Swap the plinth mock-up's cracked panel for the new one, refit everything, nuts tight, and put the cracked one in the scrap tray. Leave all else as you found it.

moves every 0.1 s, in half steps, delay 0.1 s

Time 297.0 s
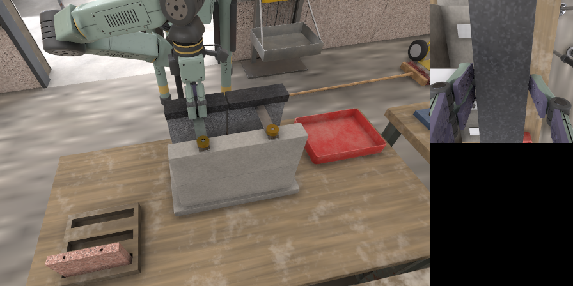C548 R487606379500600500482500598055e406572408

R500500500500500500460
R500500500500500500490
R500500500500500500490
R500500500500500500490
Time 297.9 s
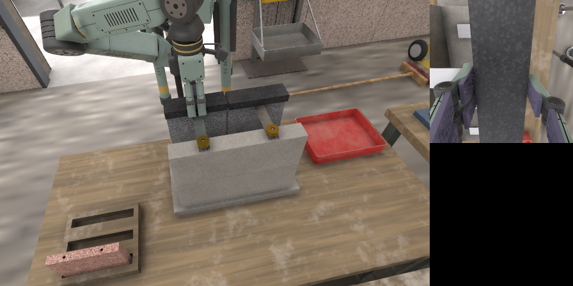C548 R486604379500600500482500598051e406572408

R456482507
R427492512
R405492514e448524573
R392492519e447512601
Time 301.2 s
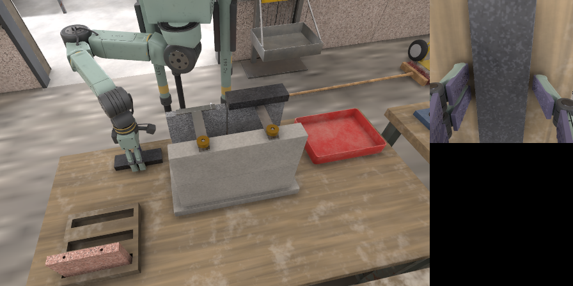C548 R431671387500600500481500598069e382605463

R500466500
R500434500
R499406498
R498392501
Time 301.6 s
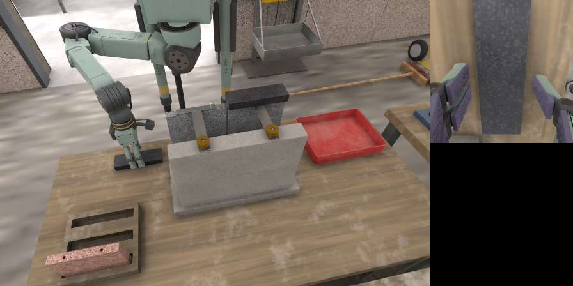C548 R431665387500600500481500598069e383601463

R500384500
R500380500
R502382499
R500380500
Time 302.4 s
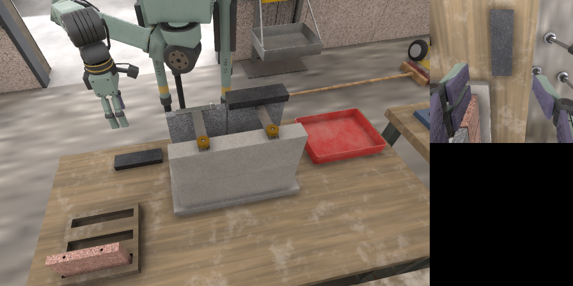C548 R431617387500600500481500598069e388580463

R569414497e507476428
R592444499e506486413
R612470497e512484403
R616488497e521478407
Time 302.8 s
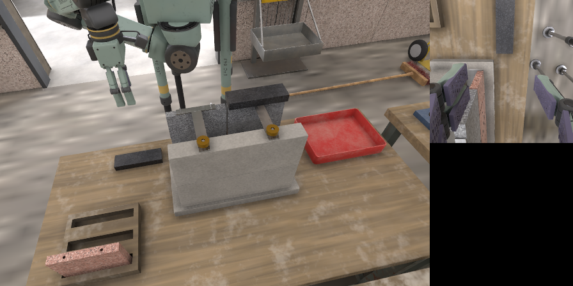C548 R444599387500600499481501598072e390573451

R619498498e531472409
R621500497
R618502496e547460418
R621500497e554480392
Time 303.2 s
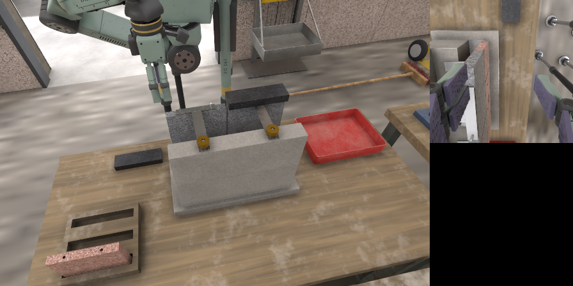C548 R468598387499600500481500598072e397567433

R621502497e559504372
R621502497e571504374
R619502498e583504383
R616500497e593508390
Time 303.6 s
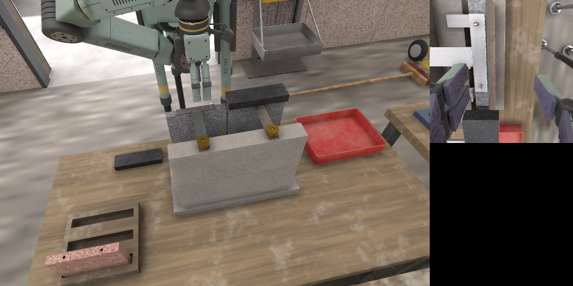C548 R493598387499600500481500598072e410564409

R618500496e602510398
R618500496e605504417
R598502498e589502442
R574502499e572512453
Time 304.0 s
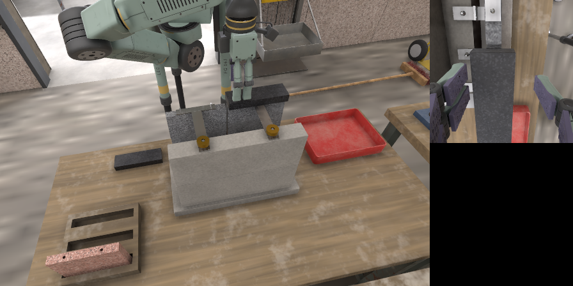C548 R517598386499600500481500598072e432565389

R542502498e542516469
hold
hold
hold
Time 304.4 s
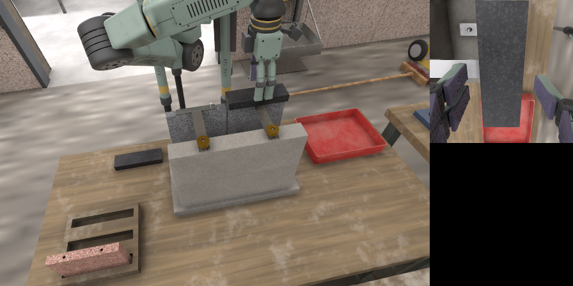C548 R527598386499600500482500598072e442566383

R500516500
R500530500
R500536500
R500530500
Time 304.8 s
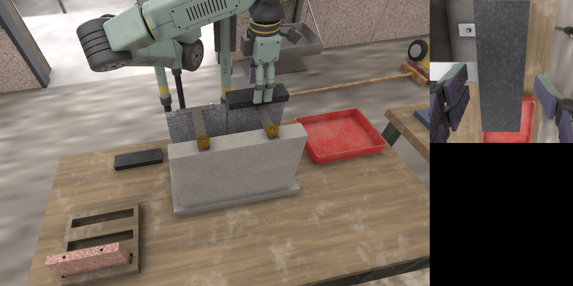C548 R527601386500600500481500598072e441568382

R500520500
R500508500
hold
R500498500500500500460
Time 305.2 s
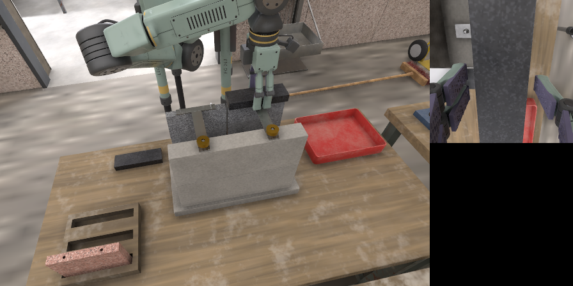C548 R527606386500600500481500598072e440569382

R500498500500500500460
R500500500500500500460
R500500500500500500460
R500500500500500500460
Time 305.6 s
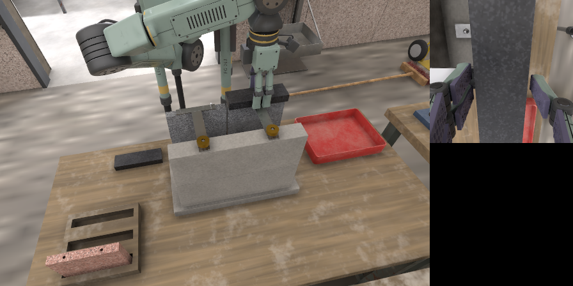C548 R527605386500600500481500598059e440569382

R500500500502500499460
R500500500502500499490
R500500500500500500490
R500500500500500500490
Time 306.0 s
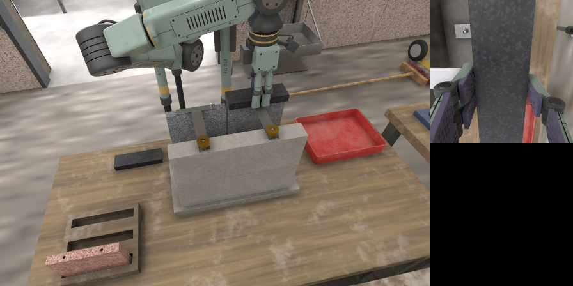C548 R527605386500600500481500598052e440569381

hold
hold
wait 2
R498482501
R493466499
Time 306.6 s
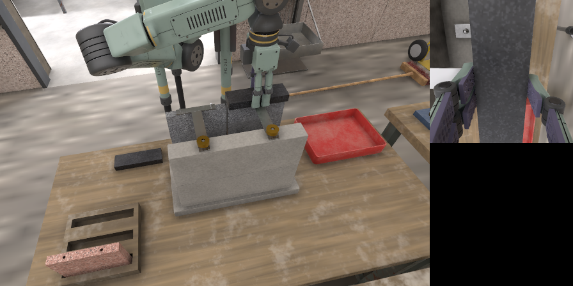C548 R527605386500600500481500598051e440569382

R477466494
R454480490
R424494484
R403494479
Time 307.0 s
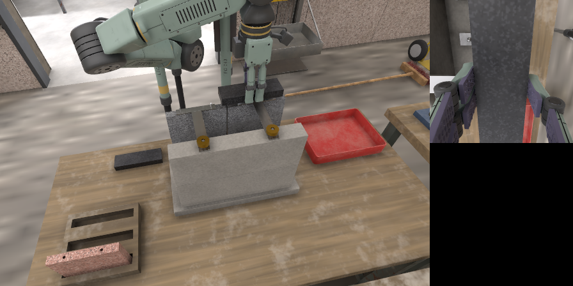C548 R520600385500600500481500598051e437569383

R392494476
R390494477e410518557
R390496477e409498580
R390494477e417494587
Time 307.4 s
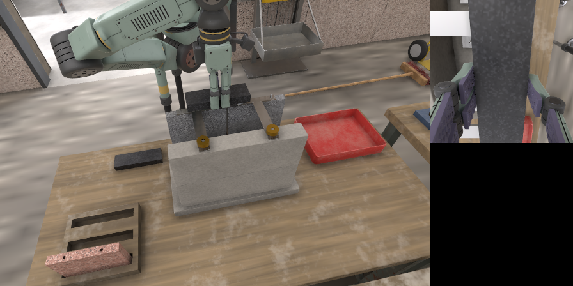C548 R498600380501600500481500598051e419576391

R388496476e424494595
R389496475e433492596
R390496477e445494593
R392494476e456492589
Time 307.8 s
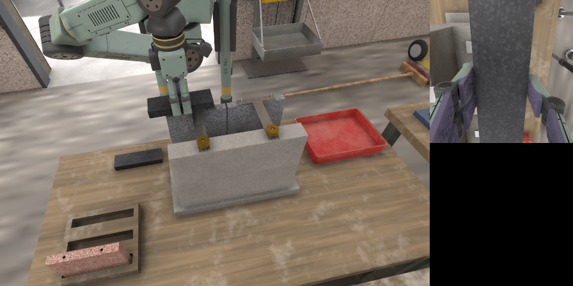C548 R475600375501600500481500598051e403575410

R389496475e464498578
R388498476e471496577
R395508477e476502565
R399520476e481500562
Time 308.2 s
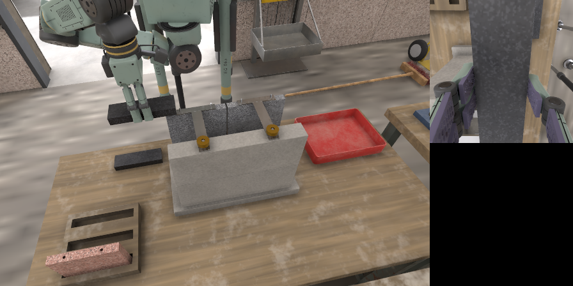C548 R452600369500600501481500598051e395575426

R412548479e479518550
R433576485e476538535
R461598491e475552520
R484606495e482536521
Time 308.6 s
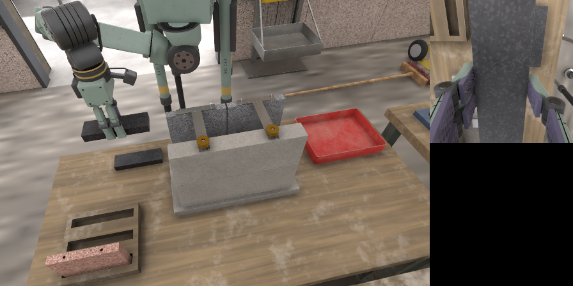C548 R436612365500600500482500598051e390579436

R497606499e489518522
R503608501e488526516
R503610501e486540507
R503612501
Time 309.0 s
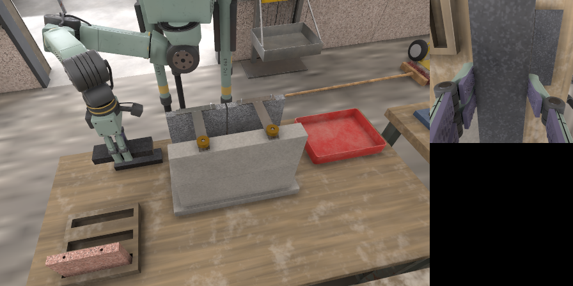C548 R435635365500600500481500598051e387585440

R503610501
R503608501
R502598499
R500586500
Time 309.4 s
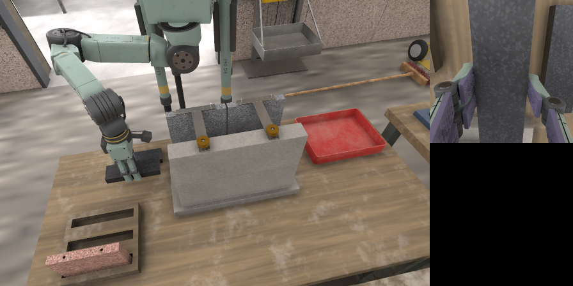C548 R435659365500600501482499598051e384596440

R500562500
R501538502
R503516501
hold
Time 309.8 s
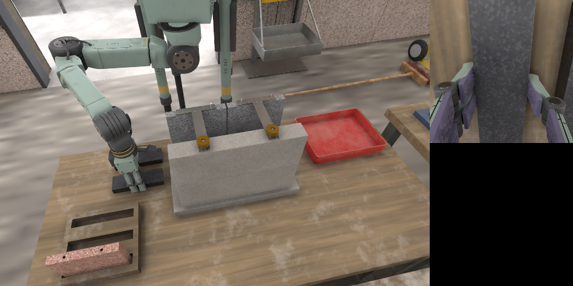C548 R435671365500600500481500598052e383603439

R500500500
hold
R500502500500500500517
hold
hold
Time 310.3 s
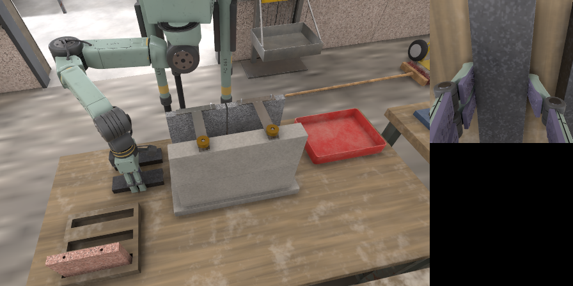C548 R435671365500600500481500598054e383603439

hold
hold
hold
R500496500
R500470500
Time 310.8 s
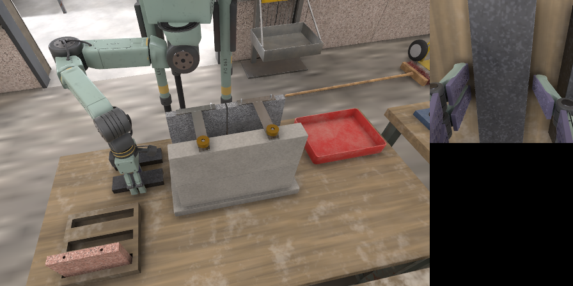C548 R435671365500600500481500598069e383604439

R500440500
R498412501
R500398500500502500500
R500388500500514500500
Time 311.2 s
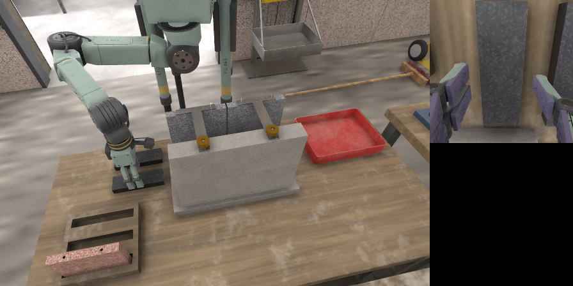C548 R435661365500600500481500598069e384598440

R500390500500526500500
R500388500502532499500
R500390500502534499500
R499390498500534500500
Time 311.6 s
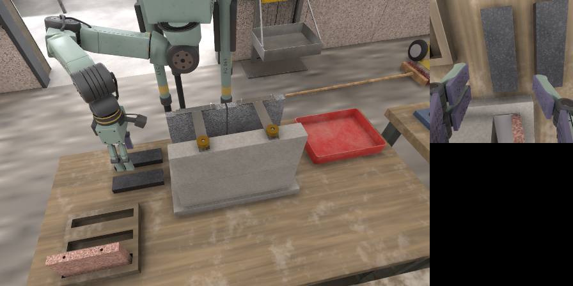C548 R435637365500600500496500600069e386586441

R500390500500534500500
R508392498502534499500e521454489
R519394497502534499500e521464475
R546412494500534500500e522474457
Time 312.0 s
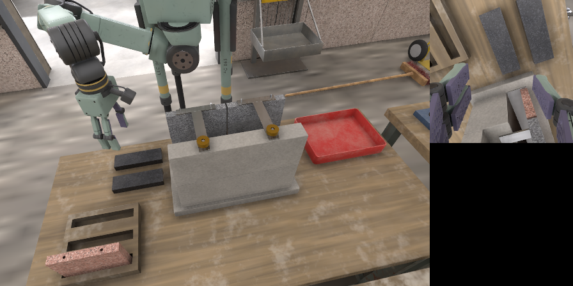C548 R436614365500600500521500598069e391574441

R574430490500534500500e527472445
R595458488500534500500
R604484488500534500500e537466442
R612496488500534500500e537482428
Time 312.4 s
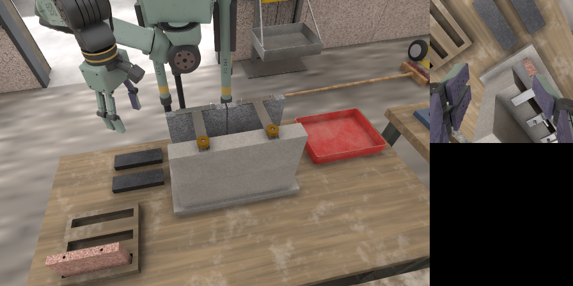C548 R449599364500600500543500590069e397567432

R612500486502534499500e537496417
R611502487502534499500e544502413
R611502487499534498473e548508411
R612500488499534498500e554510410
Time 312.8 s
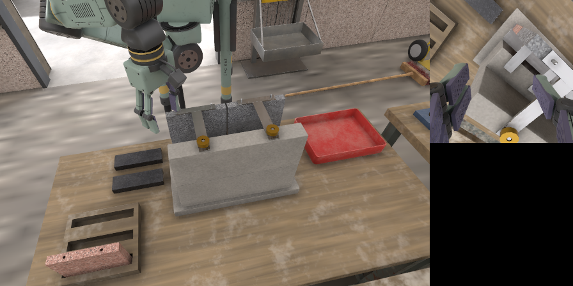C548 R472599361500600500564500577069e405565416

R613500487499534498500e563506414
R609502488500534500500e569506421
R611502487499534498500e578498429
R609500488499534498500e580502433
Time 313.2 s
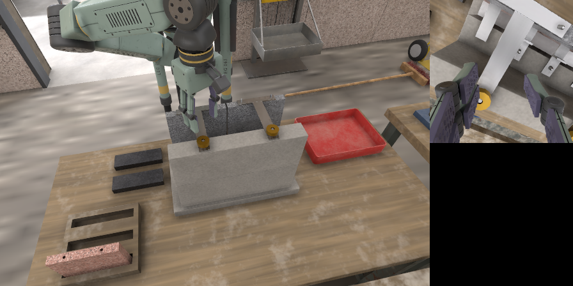C548 R495599359500600500580500559046e419566398

R609500488499534498500e586500441
R611500487499534498500e591506441
R606500487499532498500e591500454
R589500489497532499500e578498468
